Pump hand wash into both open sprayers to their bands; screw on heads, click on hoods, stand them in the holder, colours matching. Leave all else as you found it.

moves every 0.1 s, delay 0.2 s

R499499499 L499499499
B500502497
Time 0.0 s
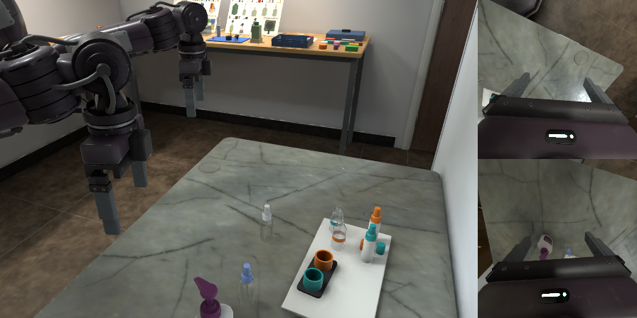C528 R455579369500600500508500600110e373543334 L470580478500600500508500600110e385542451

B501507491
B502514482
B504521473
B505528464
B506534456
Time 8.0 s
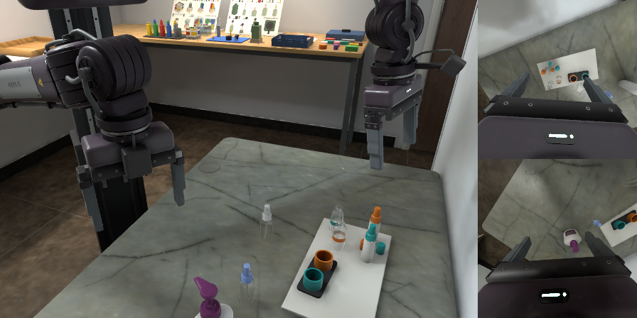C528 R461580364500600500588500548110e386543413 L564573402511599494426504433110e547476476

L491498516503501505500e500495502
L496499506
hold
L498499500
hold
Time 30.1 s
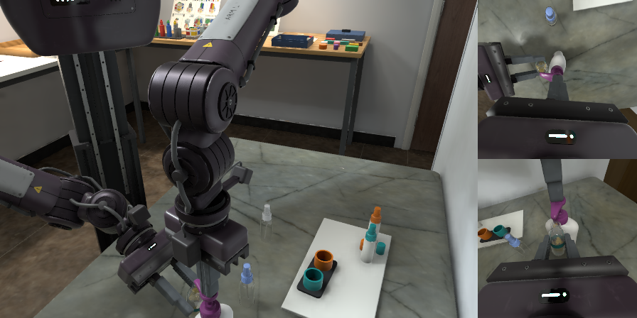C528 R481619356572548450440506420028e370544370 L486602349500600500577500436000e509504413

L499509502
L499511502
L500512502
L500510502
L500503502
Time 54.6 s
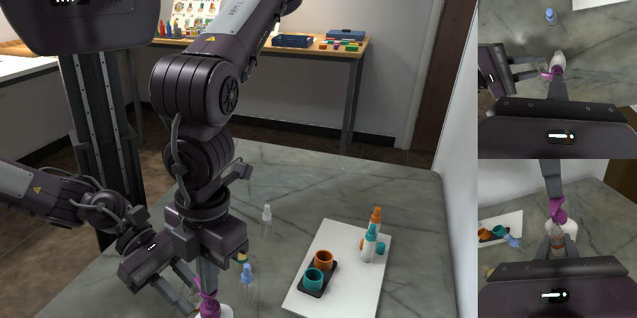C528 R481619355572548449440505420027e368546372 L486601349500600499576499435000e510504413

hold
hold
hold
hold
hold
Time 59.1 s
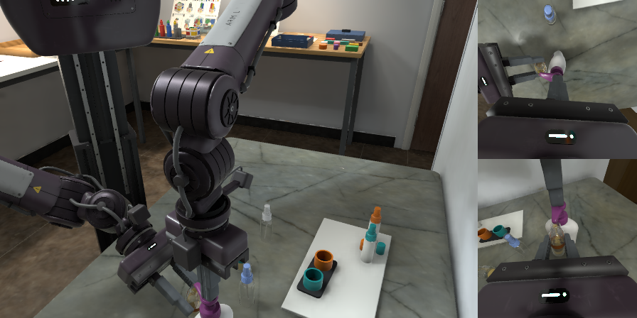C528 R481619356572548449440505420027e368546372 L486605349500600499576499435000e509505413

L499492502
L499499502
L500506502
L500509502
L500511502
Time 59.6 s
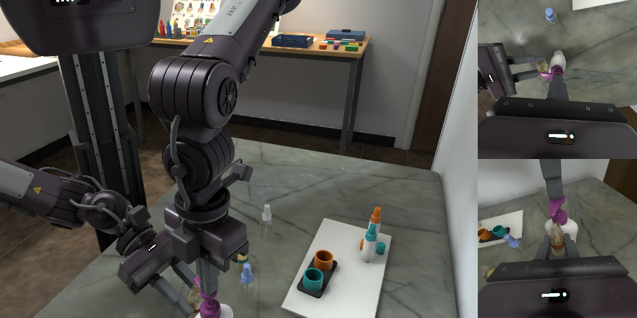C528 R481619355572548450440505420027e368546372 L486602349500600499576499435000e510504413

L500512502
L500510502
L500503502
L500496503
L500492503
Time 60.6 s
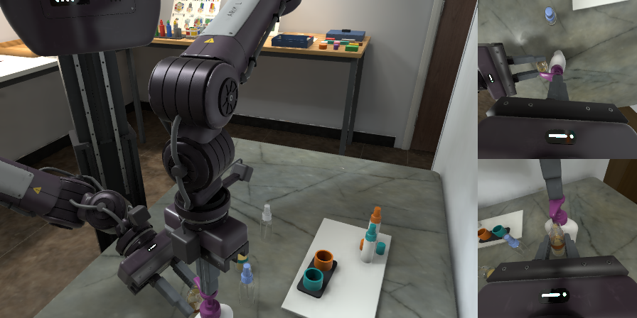C528 R481619355572548450440505420027e368546372 L486602349500600499576499435000e510504413

L500511502
L500509503
L500503503
L500496502
L500492502
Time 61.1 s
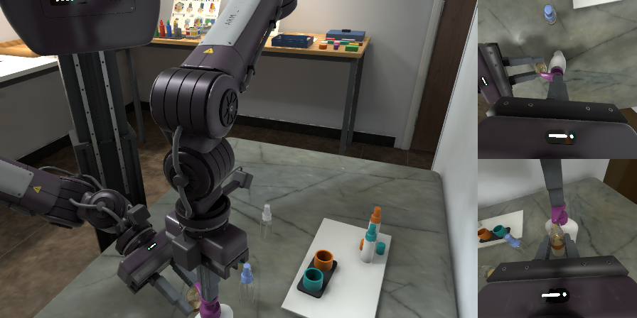C528 R481619356572548449440505420027e368546373 L486605349500600499576499435000e509505413

L500492503
L500499502
L500506502
L499510502
L499512502
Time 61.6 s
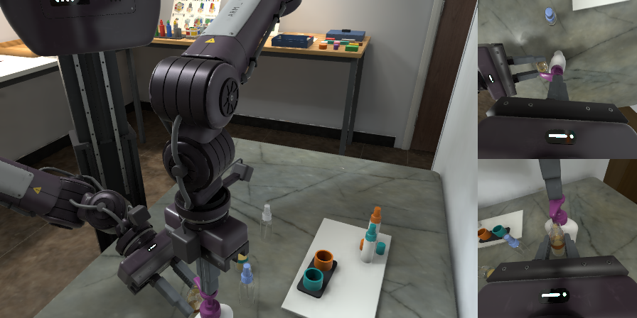C528 R481619355572548450440505420027e368546372 L486602349500600499576499435000e510504413

L500511502
L500509502
L500503502
L500496502
L500492502
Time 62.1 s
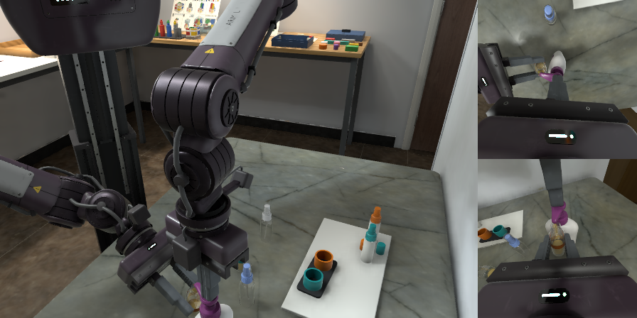C528 R481619356572548449440505420027e368546373 L486605349500600499576499435000e509506413

L500491502e501493499
L499494502
hold
L500498502
hold
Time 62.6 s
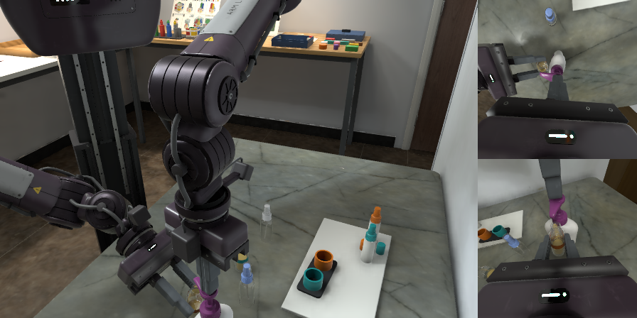C528 R481619355572548450440505420027e368546372 L486601349500600500576500435000e510503413

hold
hold
hold
hold
hold
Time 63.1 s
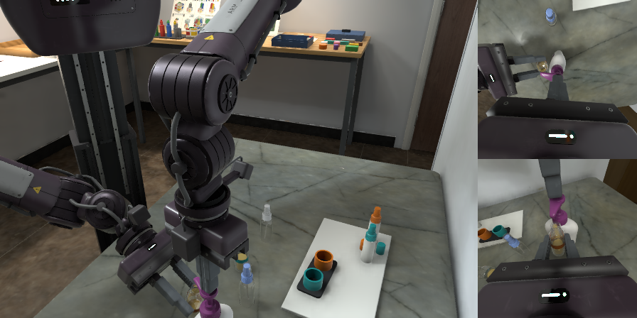C528 R481619355572548449440505420027e368546373 L486601349500600499576499435000e510503413

hold
hold
L500504501
L500509501
L499511502
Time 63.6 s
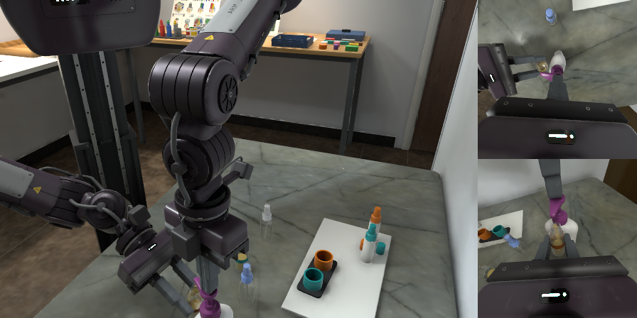C528 R481619355572548449440505420027e368546373 L486601349500600499576499435000e510503413

L499511502
L500511502
L500510502
L499503502
L500496502
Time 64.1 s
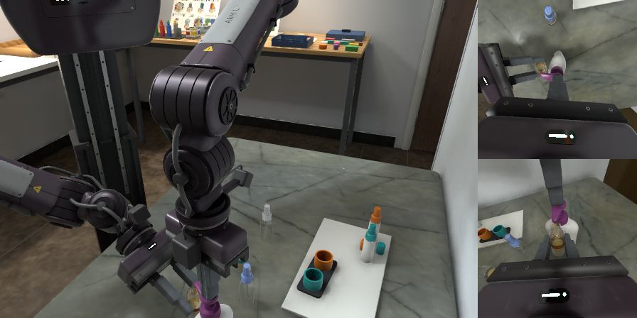C528 R481619356572548449440505420027e368546373 L486605349500600499576499435000e509505413

L500492502
L500492502
L499499502
L499506502
L499510502
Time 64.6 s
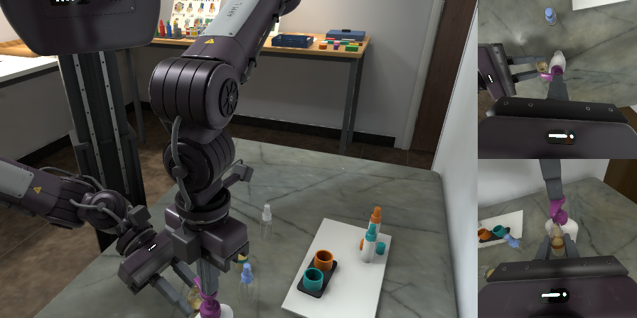C528 R481619355572548450440505420027e368546373 L486602349500600499576499435000e510504413

L499512502
L499511502
L499510502
L499503502
L499496502
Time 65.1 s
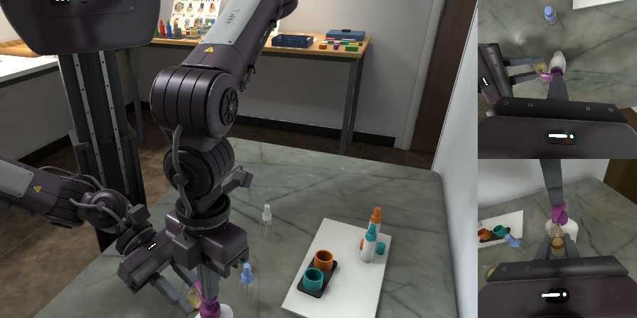C528 R481619356572548449440505420027e368546373 L486605349500600499576499435000e508506413

L500492502
L500491502
L499494502
L499497502
hold
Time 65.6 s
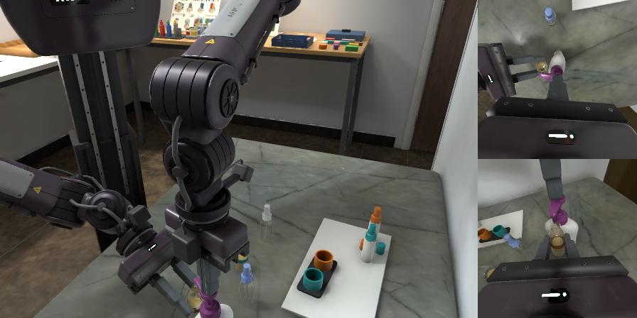C528 R481619355572548450440505420027e368546373 L486601349500600499576499435000e510504413

hold
hold
hold
hold
hold
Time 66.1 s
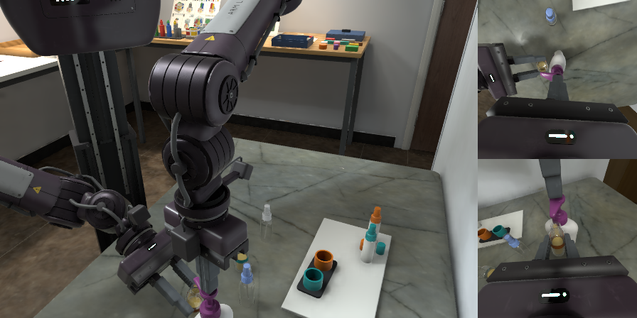C528 R481619355572548449440505420027e368546372 L486601349500600499576499435000e510503413

hold
hold
hold
hold
hold
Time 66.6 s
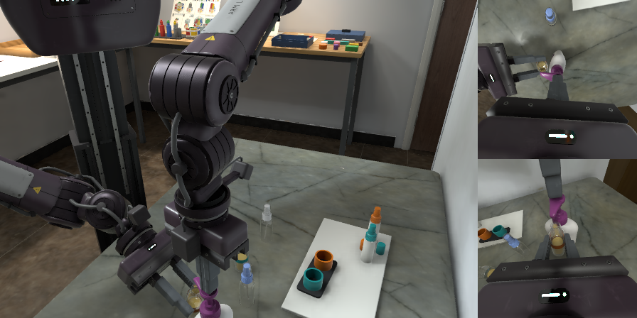C528 R481619355572548449440505420027e368546373 L486601349500600499576499435000e510503413

hold
hold
hold
hold
hold
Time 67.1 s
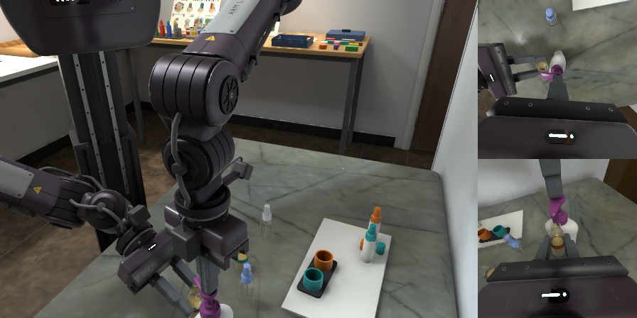C528 R481619355572548450440505420027e368546373 L486601349500600499576499435000e510503413

R496499505 L500493502
R492499510 L502488503500499500534
R489499518500498500500 L511488510500497500500
R490498526499495499500 L522493519500496501500e523494514
R500497534499490498500e498498498 L532500527500494501500e529496521
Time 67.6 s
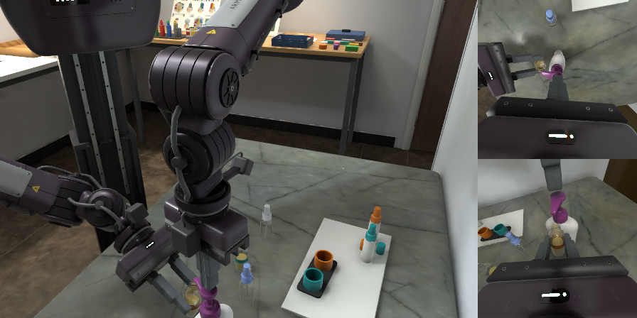C528 R479619357572548450440505420027e366546373 L487599349500600499577499436000e511502414

R512496541499484497500 L538505531500492500500
R518495542499481497500 L540507532500492500500
R517497543499480497500 L540507532500492500500
R515499542499480496500 L539507532500492500500
R514502542498480496500 L538507532501492500500
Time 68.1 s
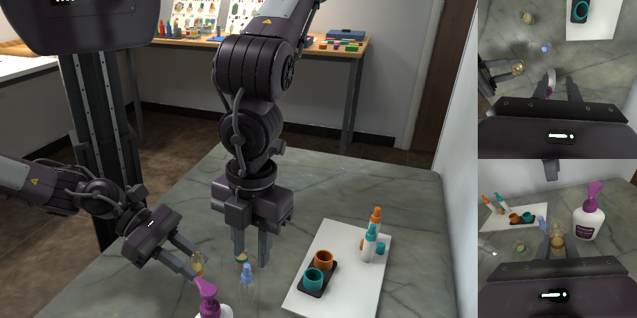C528 R482617378585544470463506407027e367545372 L506599364500600499585500447034e531501431

R514506541498480495500 L539507532501492500500e518499530
R513510539498481493500 L539507531500492500500e516498529
R513513539498481493500 L539507531500492500500e514498530
R512514540498481494500 L539507532500492500500
R511515537498482494500 L539507531500492500500
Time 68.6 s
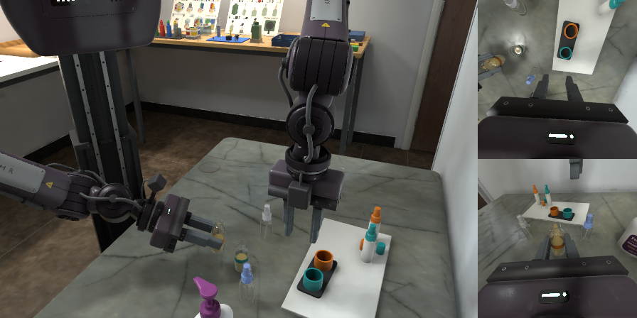C528 R490620401594534502501504400027e376548374 L528604381500600500592500461034e541501449

R509516533498484494500 L538506531500492500500
R505516521499490496500 L538506531500492500500
R501516508 L538507531500492500500
R498513502 L538507531500492499500e503498519
R498509500 L537506530500492499500
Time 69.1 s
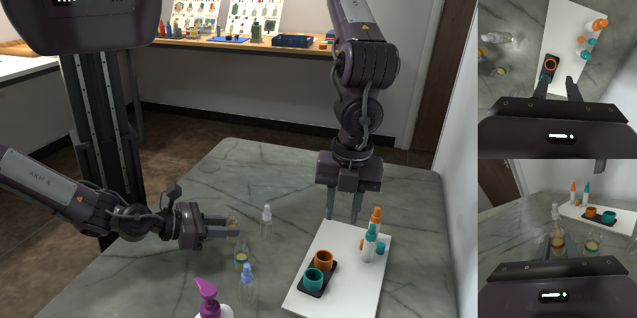C528 R495630417593526526527500404027e386553383 L550608399499600500597501475034e545501465

L535505528500492500500
L530505526500493500500
L522503518500495499500
L513502511
L505500505500499500500
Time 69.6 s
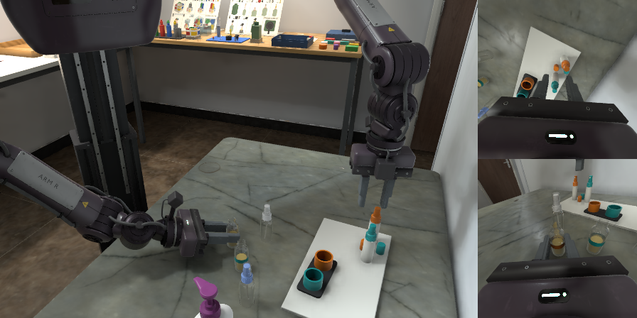C528 R495633417593526526527500404027e387554386 L570612414500600499599500489034e546501473

L500499502
hold
hold
hold
hold
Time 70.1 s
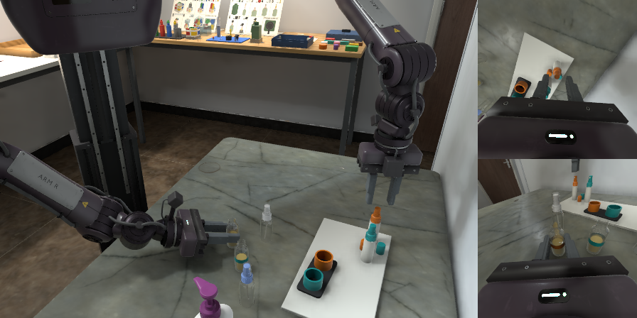C528 R495633417593526526527500404027e387554386 L572612416500600499600500491034e546501473

hold
L498498499
L497498498
hold
hold
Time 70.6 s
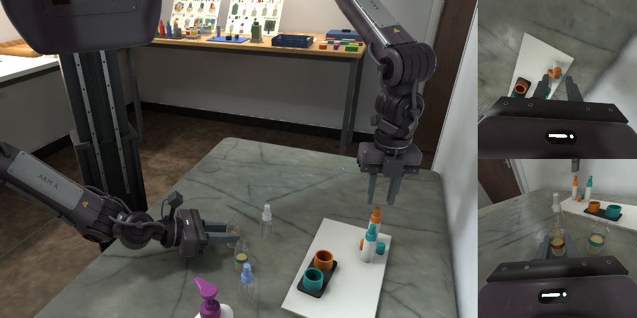C528 R495633417593526526527500404027e387554386 L572612416500600499600500491034e546501473

R499500500
hold
hold
L499499501
hold
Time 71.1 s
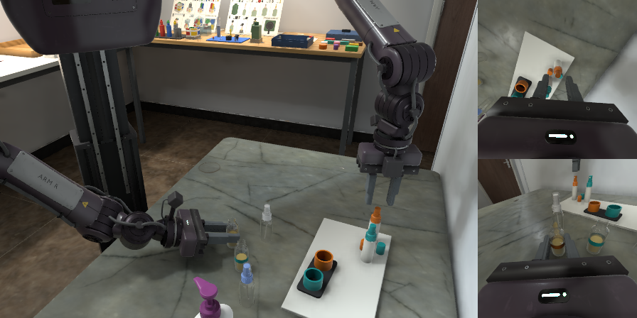C528 R495633417593526526527500404027e387554386 L572612415500600499600500491034e546501473

hold
hold
hold
hold
hold
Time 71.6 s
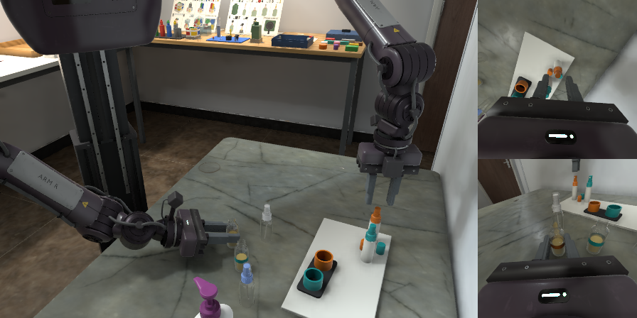C528 R495633417593526526527500404027e387554386 L572612416500600499600500491034e546501473

hold
hold
hold
L499504501
L499511501501499499500
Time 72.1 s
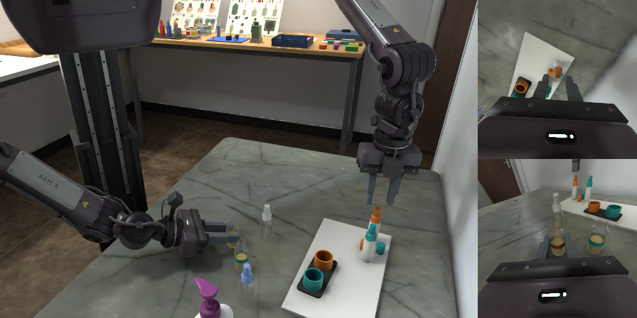C528 R495633417593526526527500404027e387554386 L572612416500600499600500491034e546501473

L499518501
L499522500
L499520500
L499514500
L499506501
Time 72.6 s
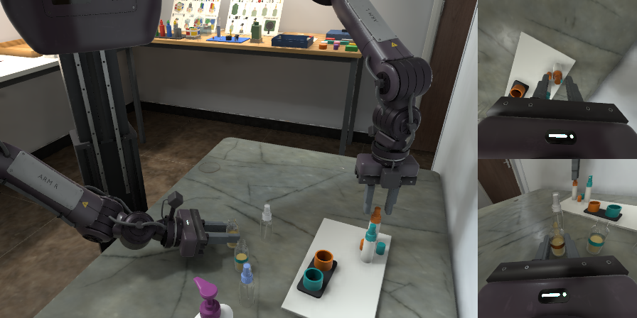C528 R495633417593526526527500404027e387554386 L572621416500600500600500492034e545506468

hold
hold
L499499501500500500478
hold
hold
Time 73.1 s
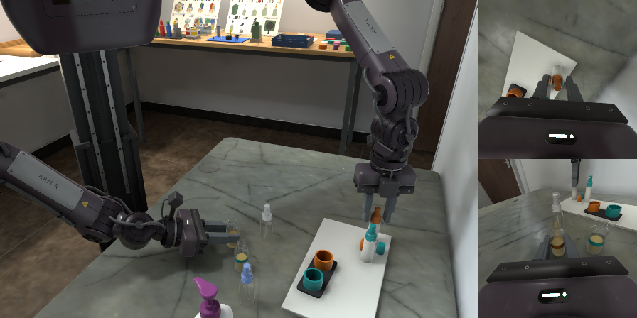C528 R495633417593526526527500404027e387554386 L572624416500600500600500492034e545507468

hold
hold
hold
hold
L498498500500500500490
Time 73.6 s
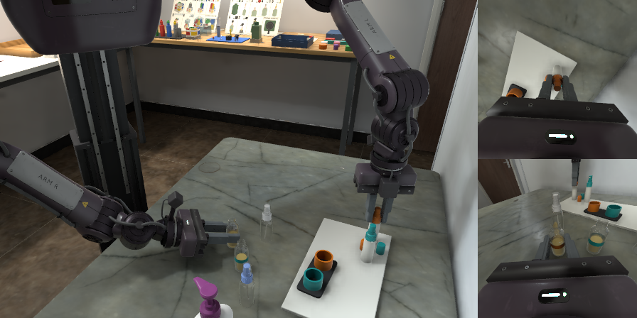C528 R495633417593526526527500404027e387554386 L572624416500600500600500492020e545507467

hold
hold
L499499501
hold
hold
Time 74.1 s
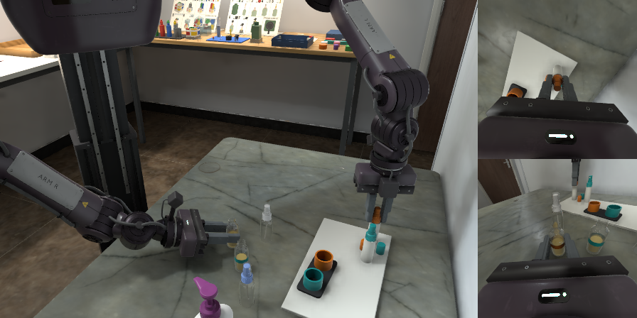C528 R495633417593526526527500404027e387554386 L572624416500600500600500492020e545507467

hold
L499493500
L499485500
L499475500e504486505
L498468501
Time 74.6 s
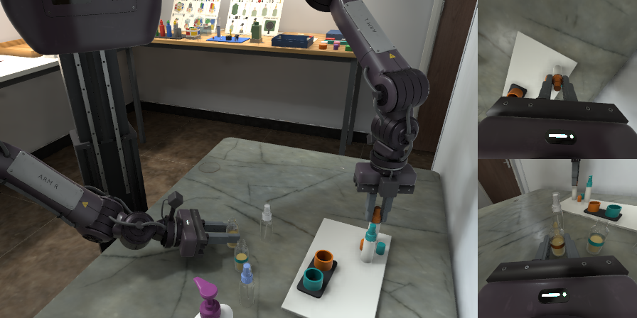C528 R495633417593526526527500404027e387554386 L572622416500600500600500492020e545506469

L496464500500501500500
L491466501500503500500
L476476501500508500500
L461485501500514500500
L453490501501518500500
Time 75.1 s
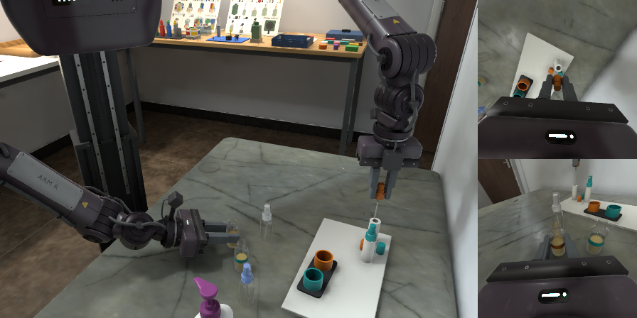C528 R495633417593526526527500404027e387554385 L569605416500600500599499488020e547497477

L452492500501518500500
L451492501500518501500e500497501
L451492501500518501500e500497499
L451492502500518500500e500499494
L451493501500518500500e501499493
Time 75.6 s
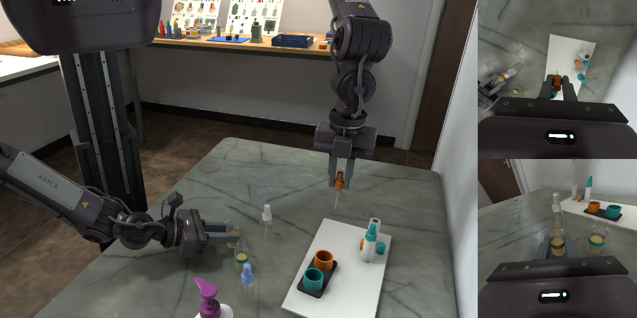C528 R495633417593526526527500404027e387553386 L544600416500600500590500456020e547495481

L451492500500518500500e500500487
L450494501501518501500
L452498501500517501500
L452503501500518500500
L453509501500518500500
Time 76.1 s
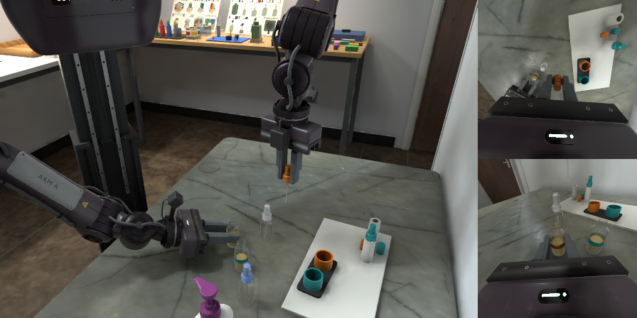C528 R495633417593526526527500404027e387554386 L517597416500600500569500428020e547496474

L455513501500517500500
L465517501500513500500e494511472
L477520501500509500500e494510478
L488523501
L496525501
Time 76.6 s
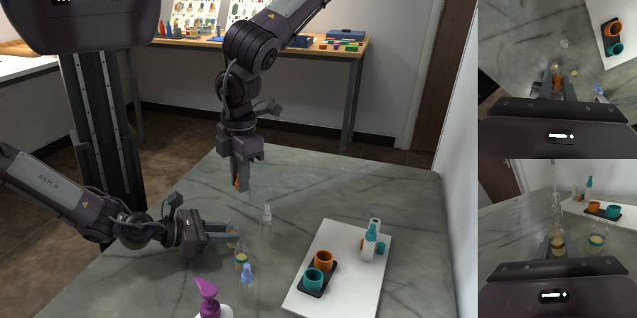C528 R495633417593526526527500404027e387554386 L495604416501600501545500411020e544502459

L499525501
L499525500
L499520500
L499514500
L499507500
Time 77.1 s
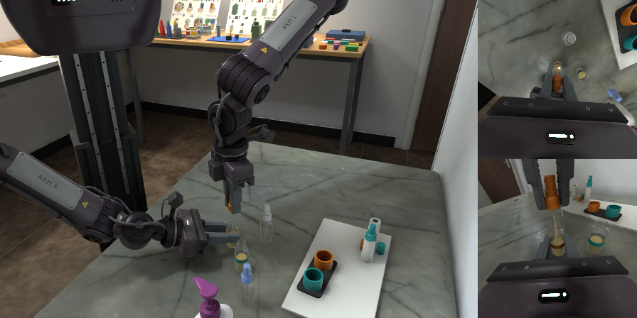C528 R495633417593526526527500404027e387554385 L494618416500600501544500410020e542509456

L499502501
hold
hold
hold
hold
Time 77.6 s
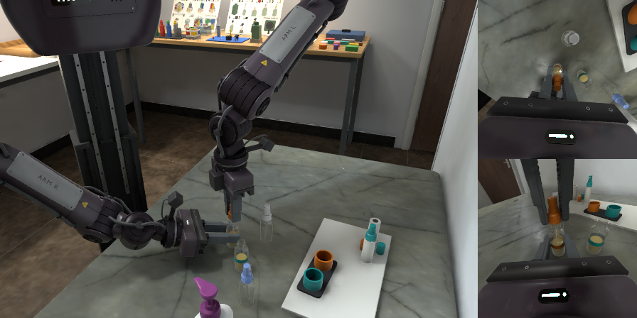C528 R495633417593526526527500404027e387554385 L494621416500600500544500410020e541510456

hold
hold
hold
hold
hold
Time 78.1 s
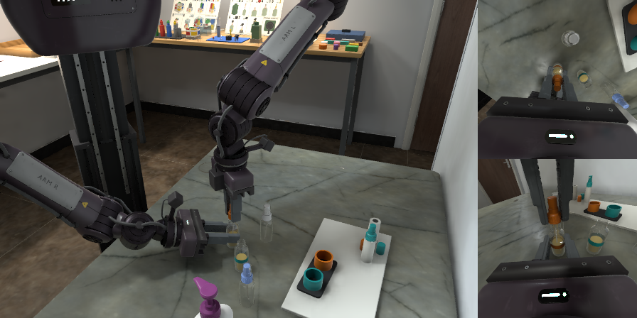C528 R495633417593526526527500404027e387554385 L493621416500600500544500410020e541510456

hold
hold
hold
hold
hold
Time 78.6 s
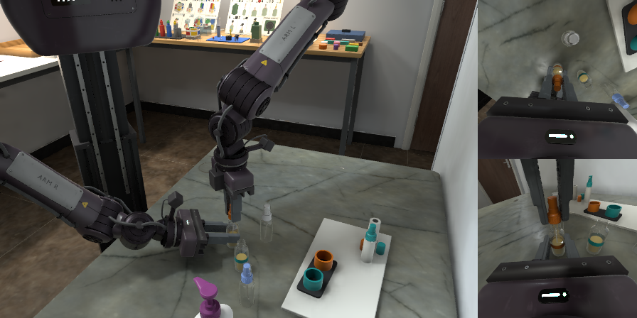C528 R495633417593526526527500404027e387554385 L494621416500600500544500410020e541510456

hold
hold
hold
hold
hold
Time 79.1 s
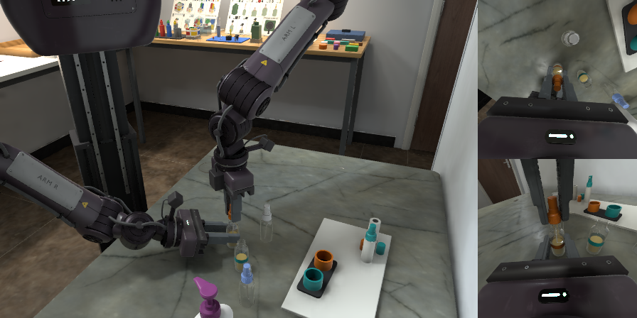C528 R495633417593526526527500404027e387554385 L494621416500600500544500410020e541510456

hold
L499500500500501500500
L498501500
L498501500
L499501500499500500500
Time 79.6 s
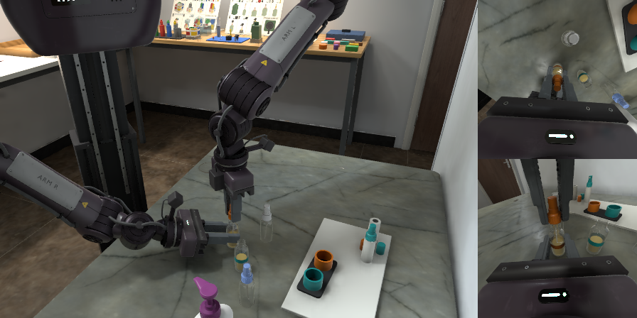C528 R495633417593526526527500404027e387554385 L494621416500600500543500410020e541511456

L499501500
L499502501
L499502500
L499502500
L499502500
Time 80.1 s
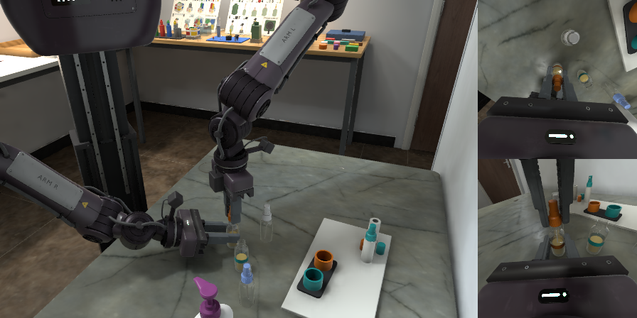C528 R495633417593526526527500404027e387554385 L493622416500600500543500410020e541511456

L499503500
hold
hold
L499501500500500500500
L499500500500503500500
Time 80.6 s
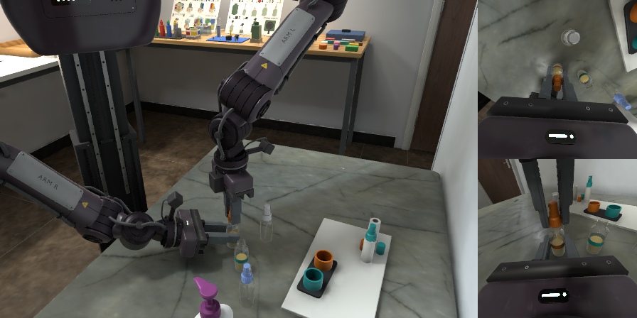C528 R495633417593526526527500404027e387554386 L493622416500600500543500410020e541511456

L500500500500519500500e500494494
L500500500500537500500
L500500501500544500500
L499500502500545500500
L499500501499545500500e497492489
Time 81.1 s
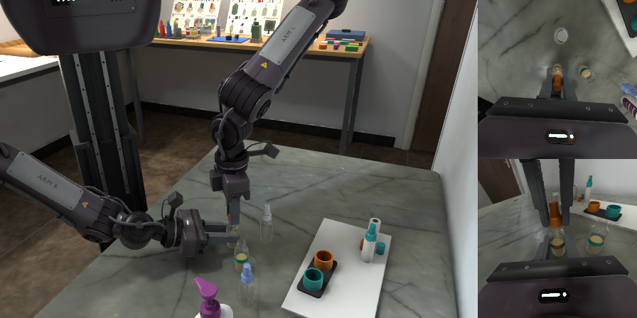C528 R495633417593526526527500404027e387554385 L493622416499600500506500400020e541508453

L498500501500546500500e499495493
L497500501500546500500
L497500500500539500500e499504500
L498500499500507500500
L499500499500472500500
